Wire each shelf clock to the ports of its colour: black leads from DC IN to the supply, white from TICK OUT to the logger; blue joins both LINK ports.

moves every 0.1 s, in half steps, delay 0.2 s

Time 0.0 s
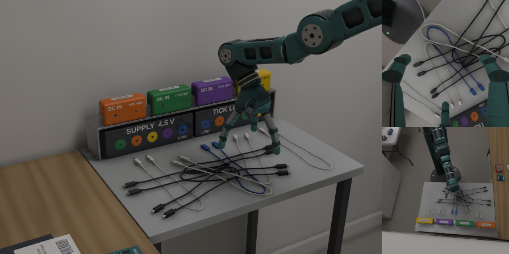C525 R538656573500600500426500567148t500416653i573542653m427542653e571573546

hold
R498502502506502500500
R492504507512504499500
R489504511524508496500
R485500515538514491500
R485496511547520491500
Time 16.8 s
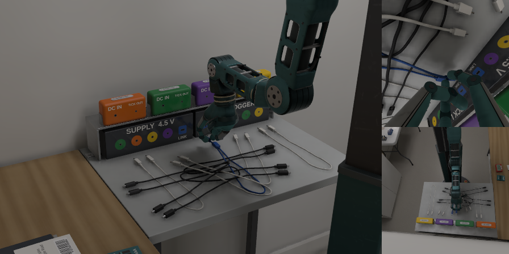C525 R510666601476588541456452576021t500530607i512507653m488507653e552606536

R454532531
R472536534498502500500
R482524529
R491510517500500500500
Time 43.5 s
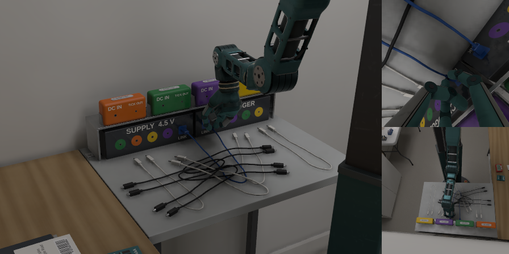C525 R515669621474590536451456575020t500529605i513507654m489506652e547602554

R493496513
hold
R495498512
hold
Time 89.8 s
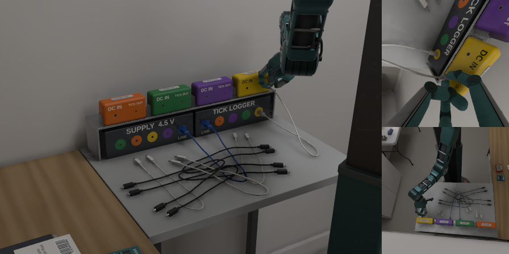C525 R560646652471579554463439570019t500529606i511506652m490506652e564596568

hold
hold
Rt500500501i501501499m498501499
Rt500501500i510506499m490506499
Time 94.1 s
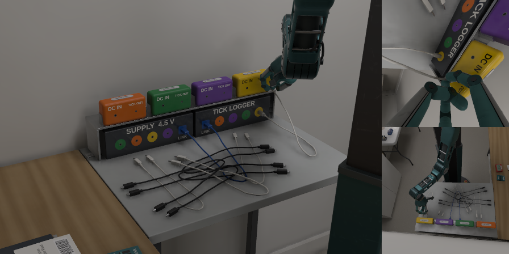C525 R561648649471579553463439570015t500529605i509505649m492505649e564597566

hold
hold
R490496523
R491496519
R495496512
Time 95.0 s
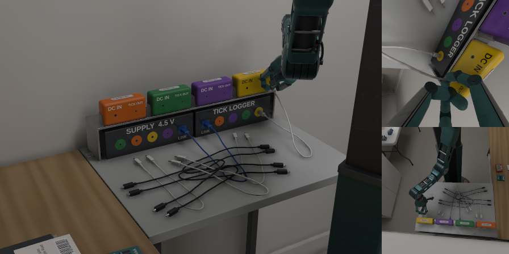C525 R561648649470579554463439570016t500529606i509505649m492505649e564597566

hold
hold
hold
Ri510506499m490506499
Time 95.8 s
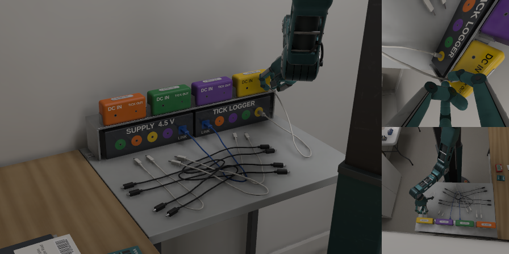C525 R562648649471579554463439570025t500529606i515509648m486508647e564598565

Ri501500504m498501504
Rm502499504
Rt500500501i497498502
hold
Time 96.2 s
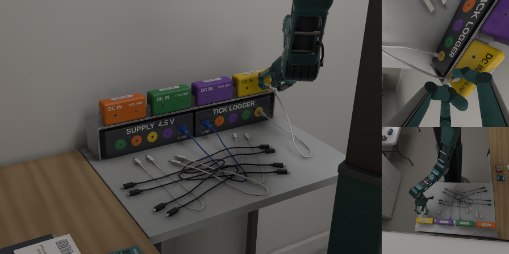C525 R562648649471579554463439570035t500529605i521512651m479512651e565598564

hold
hold
R511492481
R523486458502502500500
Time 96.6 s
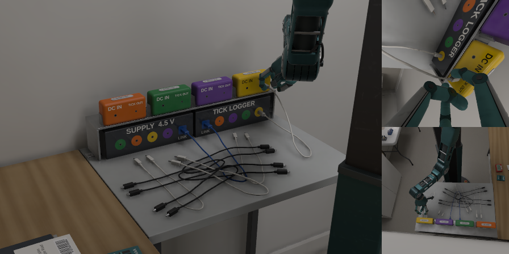C525 R562648649471579554463438570032t500530606i519511652m481511652e564598564

R529486432502510500500
R528492416502522500500
R518502405502538500500
R506514403502552500500
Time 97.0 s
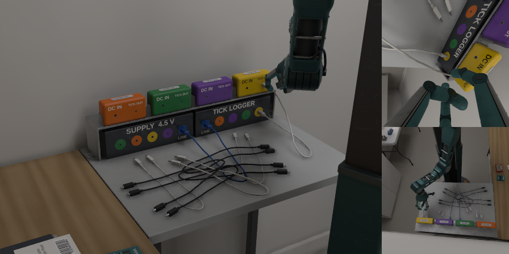C525 R567645636475578557468438572032t500530606i519511652m481511652e565603552

R492522418502558500500
R484528439502560500500
R475532458502560502500
R468534468500560502500
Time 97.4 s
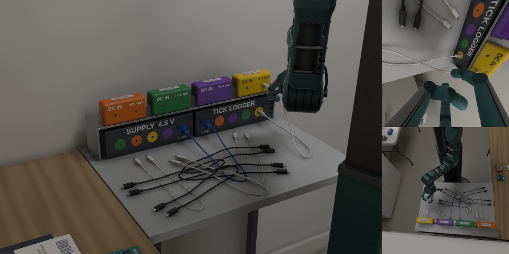C525 R568648621496577563494437577032t500529606i519511652m481511652e561607536

R466534472500560500500
R466534472500560500500
R466534470502560500500
R466536468500560502500
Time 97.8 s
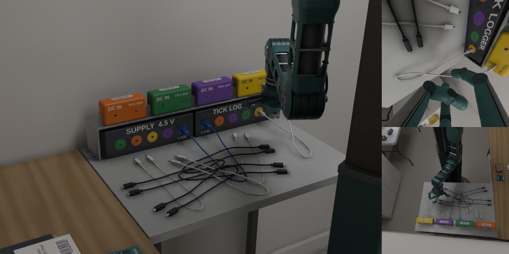C525 R561656613526577559530436571032t500530606i519511652m481511652e560607527

R469538458500560502500
R473538454500556502500
R479534455500544500500
R486524465500532500500
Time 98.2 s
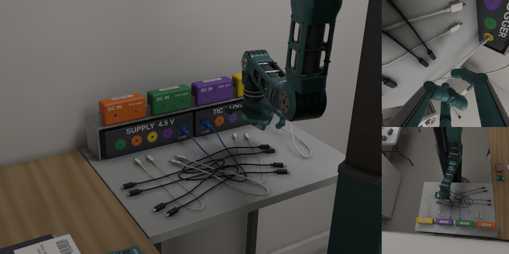C525 R556663606546576545554435554032t500530606i519511652m481511652e559607527

R493512480500518502500
R499504492
hold
hold
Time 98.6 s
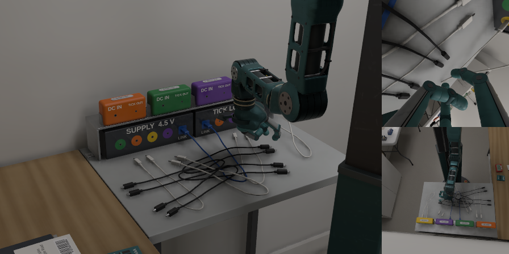C525 R553667600554576536564436542032t500529606i519511652m481511652e560607526

hold
Ri495497500m505497500
hold
hold
hold
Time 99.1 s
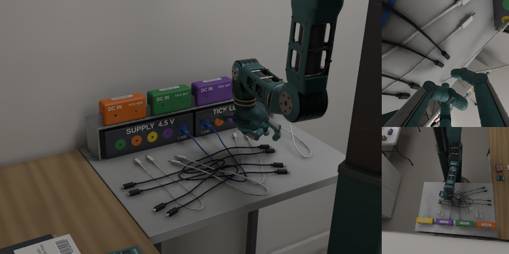C525 R553667599553577536564436543030t500530606i517510652m483510652e560607526

hold
hold
hold
hold
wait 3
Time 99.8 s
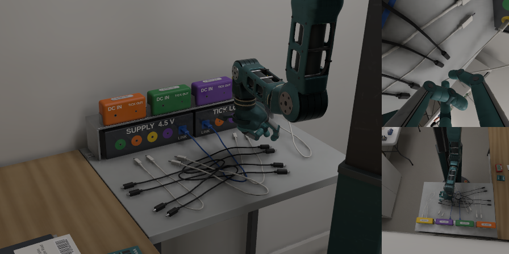C525 R553667599553577536564436543025t500530606i514508652m486508652e560607526

R498504502500508500500
R496510506500518500500
R495514508500526500500
R495516508500528500500
R496522506500524500500
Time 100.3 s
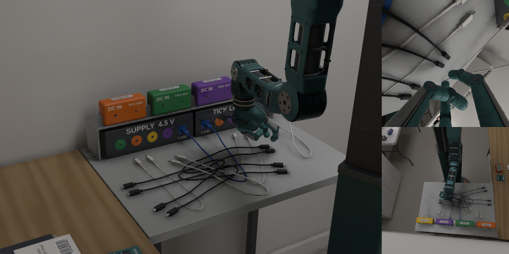C525 R553668600555577532566436539025t500529606i514508652m486508652e559607528

R498528504500518500500
R500532502500510500500
R500532500
R500530500
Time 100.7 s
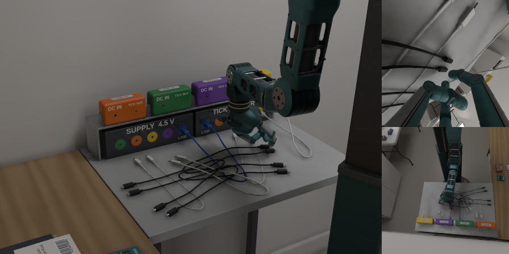C525 R553673601561576522572436526024t500529606i514508652m486508652e556607534

R500526500
R500516500
hold
hold
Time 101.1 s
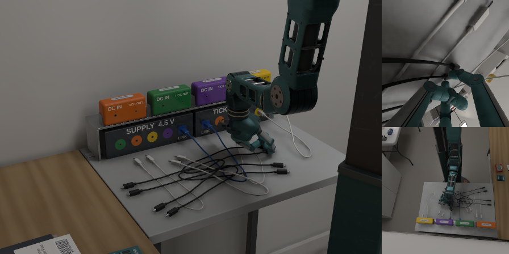C525 R553679601561576521572435526025t500530606i514508652m486508652e556607535

Ri499500501
Ri491495499m509495499
Ri483490492m517490492
hold
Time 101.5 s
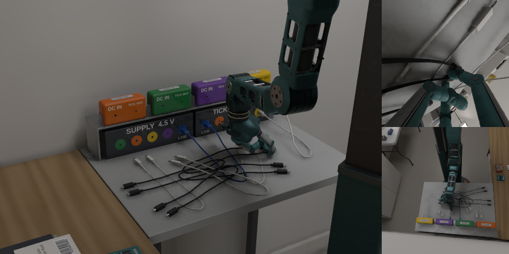C525 R553679601561576522572436526024t500529606i514508652m486508652e556607535

Ri485491491
Ri486492492
hold
hold
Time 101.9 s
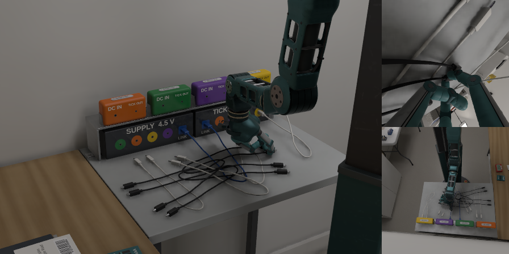C525 R553679601561576522572435526021t500529606i512507653m488507653e556607535

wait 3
R490484497
R480460493500498500500
R472430496500488500500
R466414496500478500500
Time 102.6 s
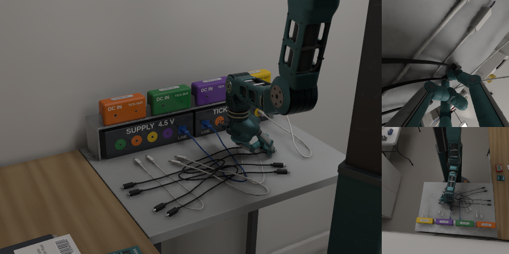C525 R552678601561576522572436526021t500530606i512507653m489507653e556607534

R454414497500466500500
R444428496500456500500
R435456492500448498500
R431482491498446498500
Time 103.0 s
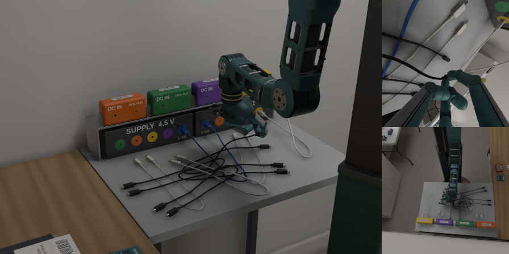C525 R544662600556577531568436536021t500529606i512507653m489507653e556607531

R431496491498446498500
R431500493500446500500
R433502490500444500500
R433500490500444500500
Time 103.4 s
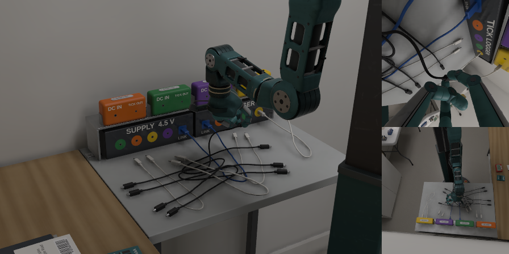C525 R528656599539576551546435561021t500530606i512507653m489507653e556607530

R433500492500444502500
R433500492498444502500
R433500492498446500500
R431500493500446500500
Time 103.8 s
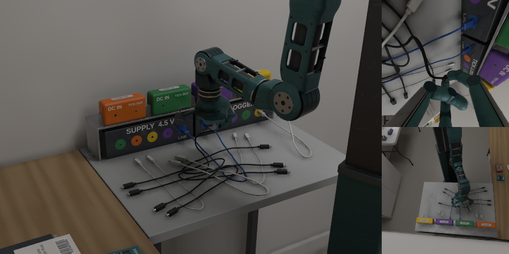C525 R515656598519576562522435573021t500529606i512507653m489507653e556607529

R431502495500444500500
R434504496500444500500
R440516502500448500500
R446534508500452500500
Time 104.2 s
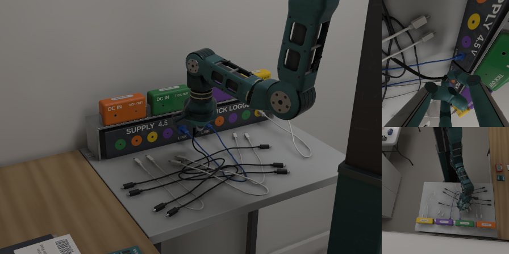C525 R499657596491577564488436576021t500530606i512507653m489507653e552607531

R459552519500462500500
R472560530500474500500
R480550535500484502500
R484532531498492502500
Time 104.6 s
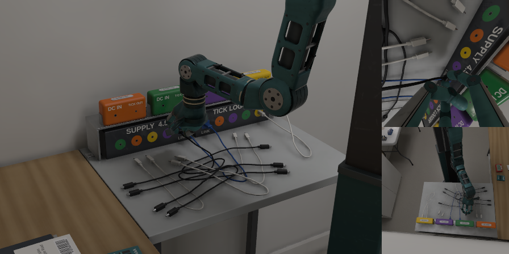C525 R488665599472577558465436568021t500530606i512507653m489507653e548606536

R491516519
hold
R500500500
hold
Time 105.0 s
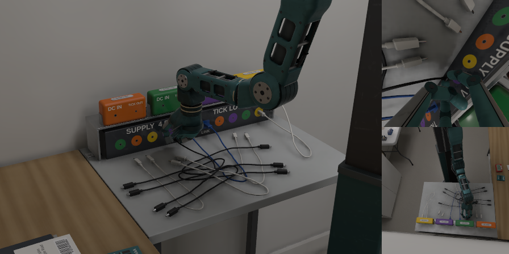C525 R485671604468577555462436567020t500529606i512507653m489507653e545605539

hold
hold
R498498504504500502500
R496498506508500503500
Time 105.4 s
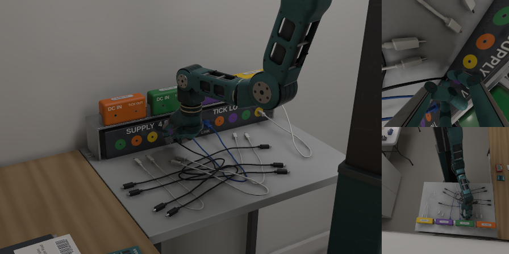C525 R485671604468577556462436567021t500530606i512507653m489507653e545605539

R495498508
R495500508
hold
hold
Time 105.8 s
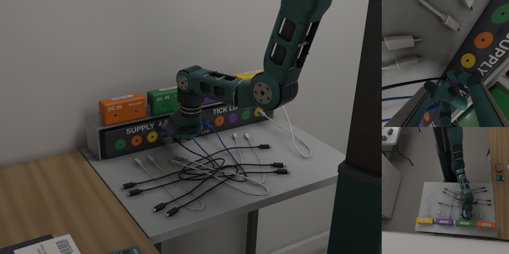C525 R484671606467574558463433564021t500529606i512507653m489507653e545605539

hold
hold
R500498502
R498498506
R497498508
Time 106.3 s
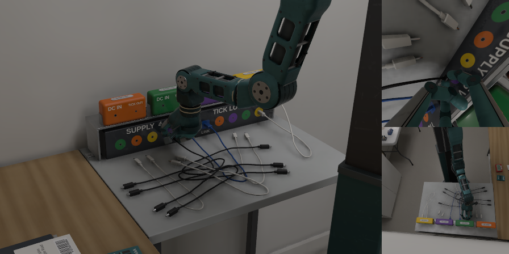C525 R484671606467574558463433564021t500530606i512507653m489507653e544605540

R495500508
R493500511
R491500515
R491500517
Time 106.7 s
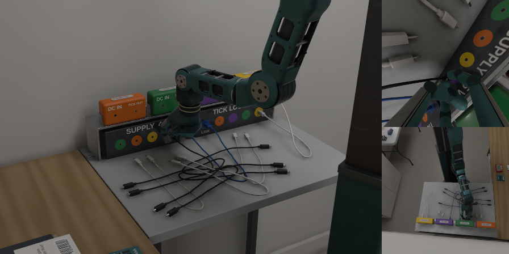C525 R484671607467574558463433565020t500530606i512507653m489506652e543604541

R491498517
R491498515
hold
hold
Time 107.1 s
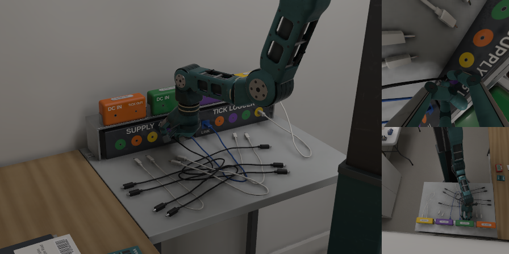C525 R483671608467575558463434565020t500529606i511507653m489506652e542604542

R495500508
R496500506
R498500504
hold
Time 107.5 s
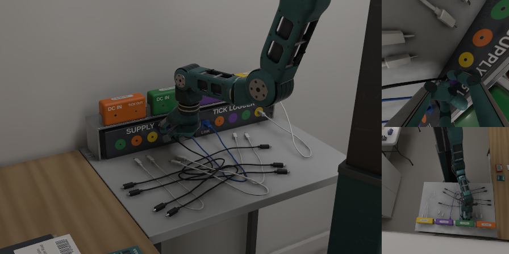C525 R483671608467575558463433565020t500530606i511507653m489506652e543604541

R496500506
hold
Ri504503500m496502500
Rt500500499i507504500m493504500
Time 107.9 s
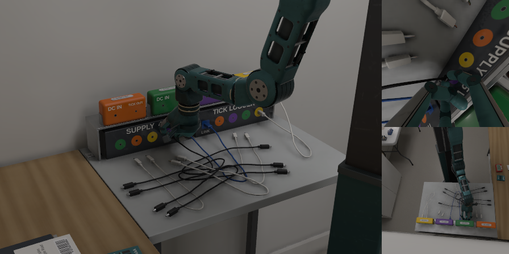C525 R483671608467575558463433565020t500529606i511507653m489506652e543604541

Ri510506499m490506499
hold
Rt500500501i501500500m499501500
Ri496498501m503498501
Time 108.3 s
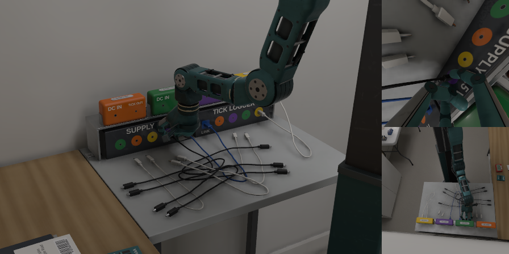C525 R483671608467574558463433564031t500529605i518511652m482510652e543604542

hold
Rm503498500
Rm502499500
hold
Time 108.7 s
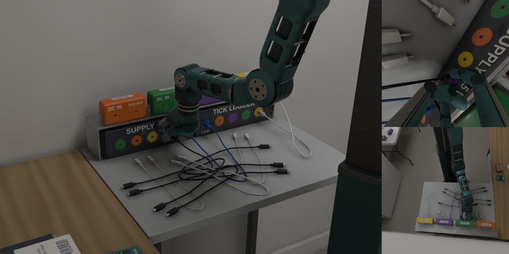C525 R483670608467574558463433564028t500530606i516509653m483510652e543604542

hold
R505502492
R511504483
R513504479
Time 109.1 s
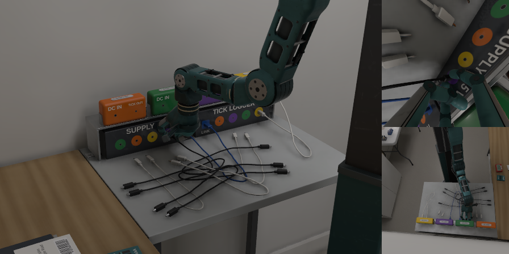C525 R483671608467574558463433565027t500530606i516509653m484509652e543604541

R511504479500500502500
hold
hold
hold
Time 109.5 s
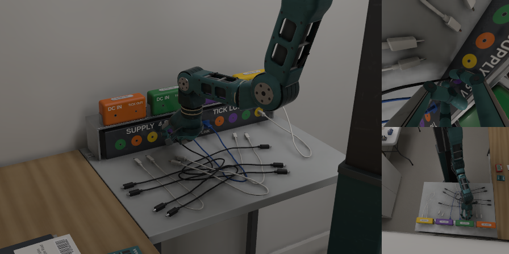C525 R485672604466574558464433564027t500529607i516509653m484509652e546605538

R500500500
hold
Ri482490491m518490492
Ri479488487m521488487
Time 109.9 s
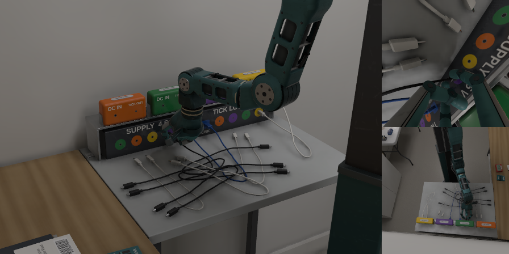C525 R485672604466574558464433564027t500530607i516509653m484509652e546605538

Ri480488486m520488486
Ri481489485m519489485
Ri481489485m519489485
hold
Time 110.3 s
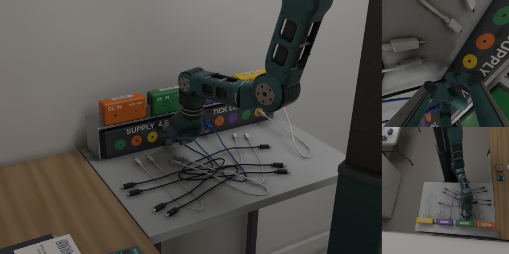C525 R485671604466574558464433564015t500530607i508505649m492505649e546605538

hold
Rt500500499
hold
hold
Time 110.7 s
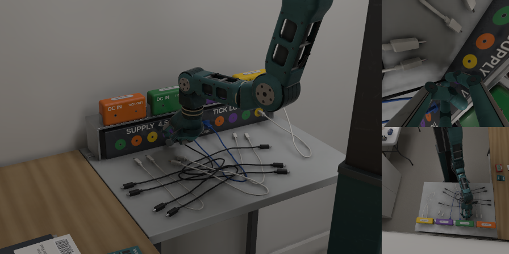C525 R485671604466574558464433564015t500529607i508504649m492505649e546605538

R498502504
R496502506
R495500508
R493498511
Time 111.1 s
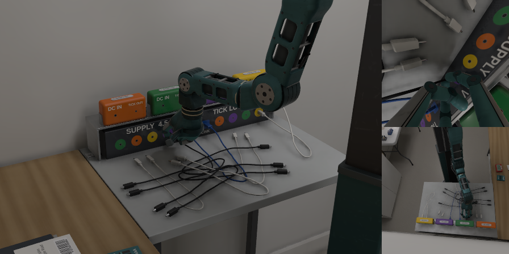C525 R485672604466574558464433565015t500529606i508504649m492505649e546605538

R491498515
R489498519
R486498523
R484496527t500500499
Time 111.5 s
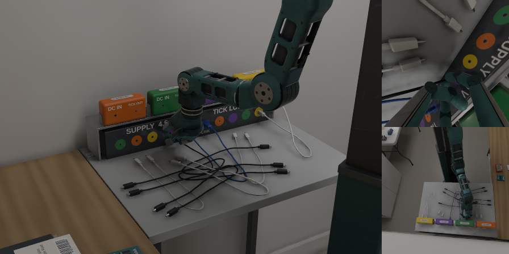C525 R485672605467575558463433565015t500529606i508504648m492505648e545605539

R484496527
R486498523
Rt500500501
Rt500500502
